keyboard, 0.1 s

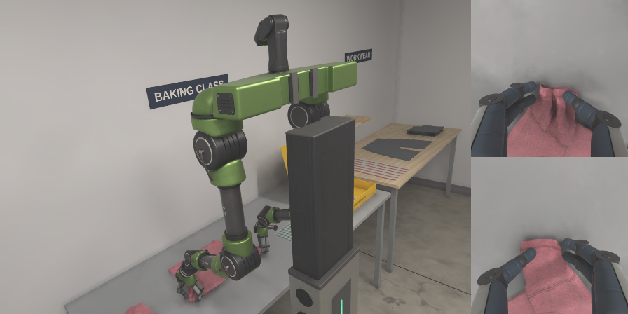R 38 1012 1426, -8 100 -6, 25 -4 -97, 40, tips 0 -29 145, 12 28 146, -12 28 146. L -299 1013 1117, 7 100 7, -94 4 34, 40, tips 0 29 145, 12 -28 146, -12 -28 146. Base. Camera 1040, -3 32 95, 99 10 0

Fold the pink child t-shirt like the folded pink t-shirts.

R> r8 w1 z20 thumb 0 -8 0 index 0 9 0 middle 0 9 0 L> a1 r8 z19 thumb 0 8 0 index 0 -8 0 middle 0 -8 0
